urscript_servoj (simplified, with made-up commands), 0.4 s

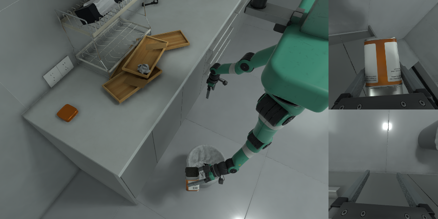R joints 7 31 24 0 -55 -7, 357 -245 435, 0 0 -100, 0 100 0, 80. L joints 65 -18 51 -36 36 -8, 175 381 463, 66 62 -43, -45 78 43, 73. Torso joints 85. Base. Camera 77 720 1672, 33 -45 -83, -83 -55 -3
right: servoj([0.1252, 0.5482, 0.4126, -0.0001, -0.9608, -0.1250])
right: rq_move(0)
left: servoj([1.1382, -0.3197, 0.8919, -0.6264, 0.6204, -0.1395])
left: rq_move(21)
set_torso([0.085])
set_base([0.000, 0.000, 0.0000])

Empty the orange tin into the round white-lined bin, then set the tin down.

right: servoj([0.1251, 0.5477, 0.4136, -0.0001, -0.9613, -0.1250])
left: servoj([1.1479, -0.2702, 1.1349, -1.1122, 0.4889, 0.3547])
left: rq_move(52)
